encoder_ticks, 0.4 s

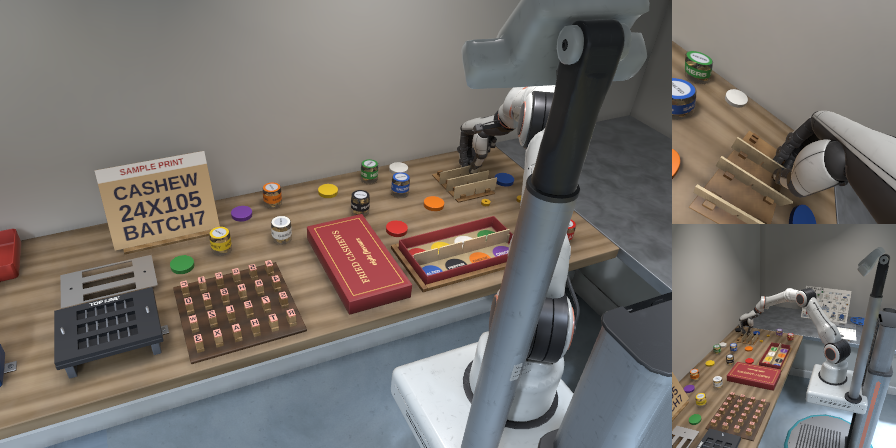R joints 33 43 73 24 42 -68, 747 -335 42, 1 0 -100, 100 1 1, 0, tips 21 57 176, 34 76 178, 9 77 177, -14 57 93, -30 56 84. Torso joints 443. Camera -435 537 914, 74 -29 -61, -35 -93 1
2424,2533,2883,2320,2527,1274,0,21,57,176,34,76,178,9,77,177,-14,57,93,-30,56,84,443

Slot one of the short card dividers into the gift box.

2417,2444,2956,2270,2495,1393,0,24,80,167,31,64,173,8,66,172,-14,57,86,-29,57,78,443
